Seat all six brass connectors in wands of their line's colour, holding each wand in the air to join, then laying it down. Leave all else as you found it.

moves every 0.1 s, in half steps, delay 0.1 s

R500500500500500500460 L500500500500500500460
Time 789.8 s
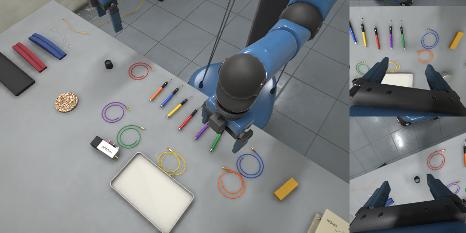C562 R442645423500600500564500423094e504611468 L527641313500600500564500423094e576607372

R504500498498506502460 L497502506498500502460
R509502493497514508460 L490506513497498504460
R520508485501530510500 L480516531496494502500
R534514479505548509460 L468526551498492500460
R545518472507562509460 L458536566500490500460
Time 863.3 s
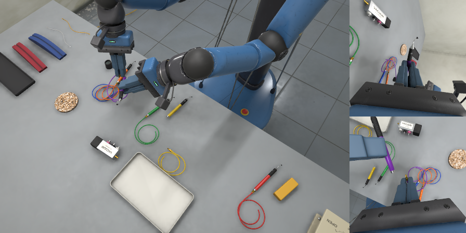C562 R456650370497594466400500509005e502629447 L458641351410542507462413532009e574643389

L479498507474512516500
L490498503487504508500
L498500500
L502500500500500500500
hold
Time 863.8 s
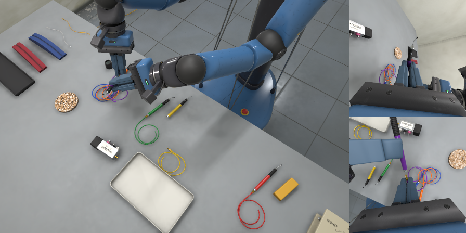C562 R456650370497594466400500509005e502629447 L454640353407535507473418550009e573642389

hold
R499496496504500499500
R499492490506500499500
R498492488
R499494490
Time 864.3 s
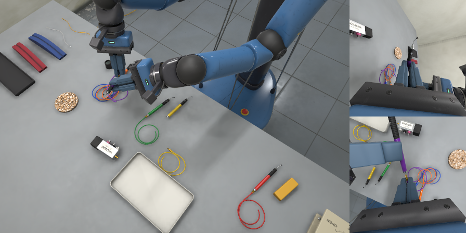C562 R456649368497595468400500509005e501627444 L454640353407535508473418550009e573643389

R498490486498500500500
R497488480496498502500
R499486476
R499482474494498503500
R497484478
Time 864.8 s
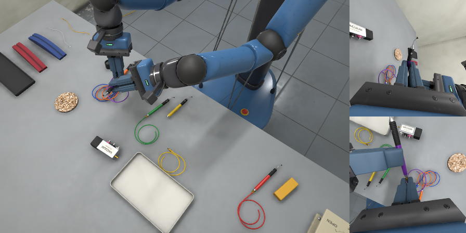C562 R455648365497595468400500508005e501625442 L454640351406534506473418550009e573643389

R498490488494500501500
R500496500
R501500508496502501500
R502504512500502500500 L499506510
R502504512502502500500
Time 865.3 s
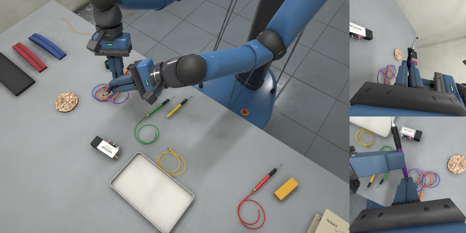C562 R455647365497594467400500508005e501625442 L454640352406534507474418550009e573643389

R501502508
hold
hold
R501500504502500498511
hold
hold
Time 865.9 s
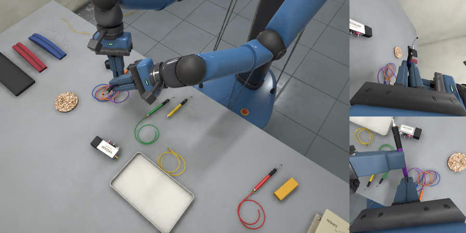C562 R455648366497595468400500509005e501626443 L454640353407535509474417550009e573642389

hold
hold
hold
R495498511 L502494500
R485494528 L504490499502500500500
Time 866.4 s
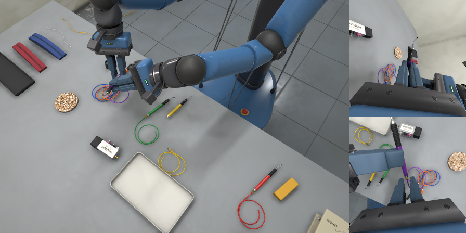C562 R455648367498595468400500509016e501626443 L454640352407535508473418550009e573642389

R477492543500498502500 L516488496509496493500
R476492549500494502500 L535490487522490485500
R491496538503482506500 L563496476537482475500
R515506510506464511500 L592504462552472463500
R542518484510442517509 L609508454561462458500
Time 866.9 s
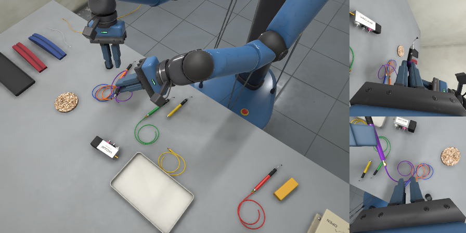C562 R451647377497595469400497499016e500629448 L464638348412546507457414528009e576643387

R557526472513424521500 L619510450561452456500
R563528472515414522500 L621510450555446461500
R565528471515410522500 L621508450548440466500
R565528473512410519500 L618506448541434473500
R565528473512408517500 L618504446531428478500
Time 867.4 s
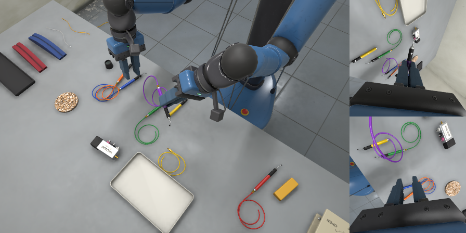C562 R465653370498598479425484436025e507629443 L493640336429571500434434464009e581644383

R567528471514408514500 L620504446526424481500
R567528471514408512500 L622504444526422481500
R565528471513408510500 L616512449526428481500
R563528472513408508500 L603526458522434481500
R563532472513410504500 L580548476518448482500
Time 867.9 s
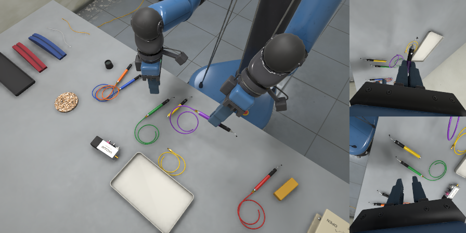C562 R485662362499600491512492401025e516628436 L528643320454586478474463411009e590646382

R559542474510414503500 L551572491512468486500
R548546480508430501500 L527590505511484489500
R535542487506452499500 L514598514515496490500
R519530493504472499500 L507598519523502487500
R508514497500488500500 L507596521530504480500
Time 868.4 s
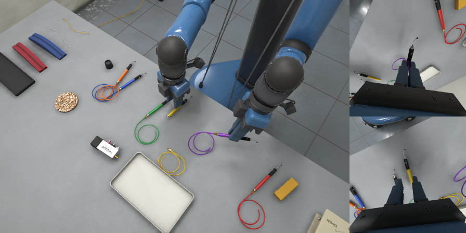C562 R498673356500600500569500428025e521625432 L539665320470594483489479403009e594649389

L505578520530504480500
L504552516522502485500
L503526510513500490500
L502510504
L500502502500500500516
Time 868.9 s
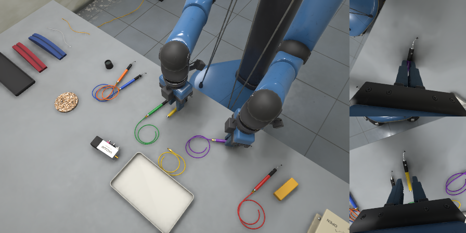C562 R499674356500600500571500430025e522625432 L540681324483599503486500401009e592647386

hold
L500500500
hold
hold
hold
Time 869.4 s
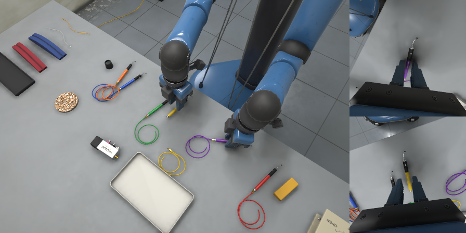C562 R499674356500600500571500430025e522625432 L540681324483599502486500401025e592648386

hold
hold
hold
hold
hold
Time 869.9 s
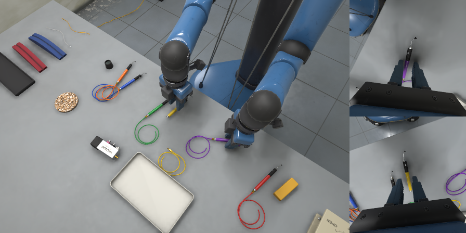C562 R499674356500600500571500430025e522625432 L540681324483599502486500401025e592648386

hold
hold
hold
hold
hold
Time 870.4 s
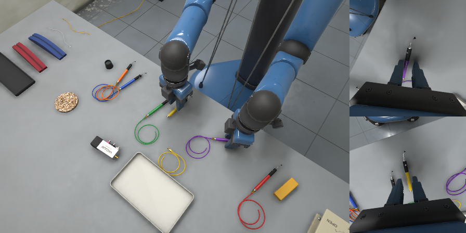C562 R499674356500600500571500430025e522625432 L540681324483599502486500401025e592648386

hold
hold
hold
hold
hold
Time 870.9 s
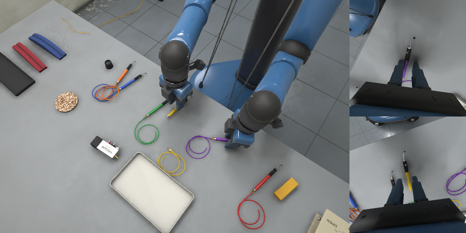C562 R499674356500600500571500430025e522625432 L540681324483599502486500401025e592648386

hold
hold
hold
hold
hold
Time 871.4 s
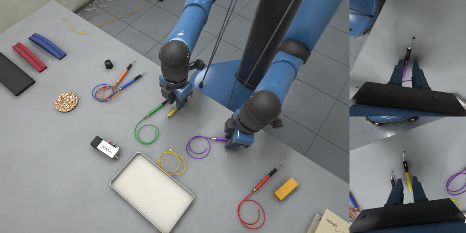C562 R499674356500600500571500430025e522625432 L540681324483599502486500401025e592648386

hold
hold
hold
hold
hold
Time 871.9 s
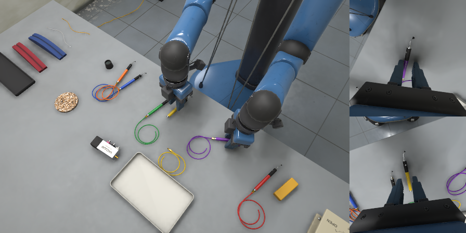C562 R499674356500600500571500430025e522625432 L540681324483599502486500401025e592648386

hold
hold
hold
hold
R500502500
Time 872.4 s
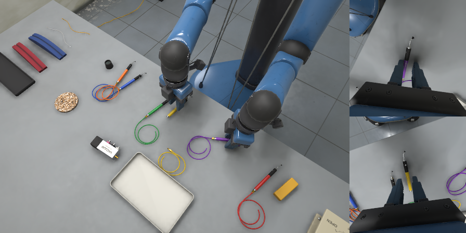C562 R499674356500600500571500430025e522625432 L540681324483599502486500401025e592648386

R500510500
R500520500
R500526500
R500526500
R500520498500498500500
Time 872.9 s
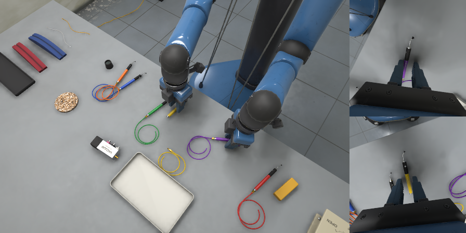C562 R499679356500600500571500430025e522626432 L540681324483599502486500401025e592648386

R500512500
hold
hold
R500498500500500500475
hold
hold
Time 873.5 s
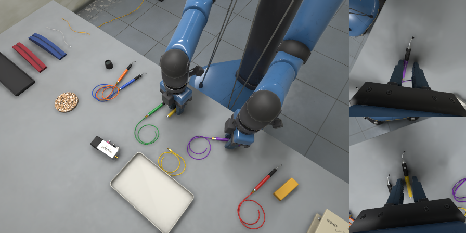C562 R498681355500600500572500430025e521626432 L540681324483599502486500401025e592648386

hold
hold
hold
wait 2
R502486500 L500484500496500502500
R500466502500500502500 L498468498493498505500
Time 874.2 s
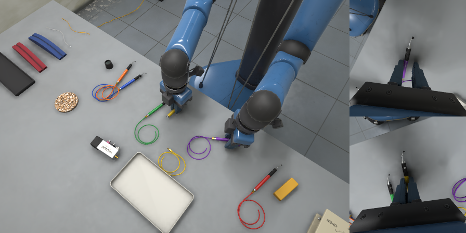C562 R498681355500600500572500430009e522626432 L540681324483599502486500401025e592648386

R488438504499494510500 L494450497493488505500
R473416510497486523500 L485440496492474503488
R450408517497474541500 L469454494498452500500
R428414523500462561500 L457478492504432498500
R413436525504456574500 L450492490505416495500
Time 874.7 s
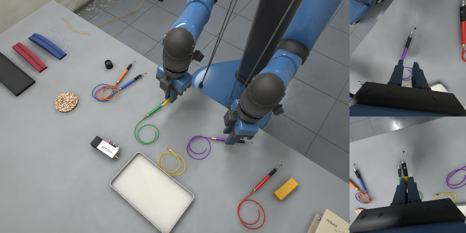C562 R492664357483598497578511438009e523627434 L536669323481598493507494400025e590647385

R405460528511456581500 L446498491507408495500
R405474530517458586500 L444498491505406495500
R407480532524462590500 L444498491501406494500
R409482532528468589500 L446498491499406494500
R417482529529474587500 L446498491496404497500
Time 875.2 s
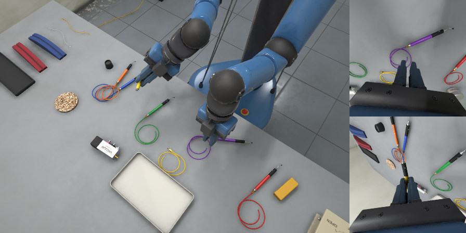C562 R465652366419556486558578478009e530641451 L520668320497599486584495447013e574639379

R433484525528482575500 L444500491491404495500
R450488519524488557500 L444500491489406495500
R471494510515494536500 L446498491485406496500
R489498506506498517500 L448498491482408498500
L451508492478414501500
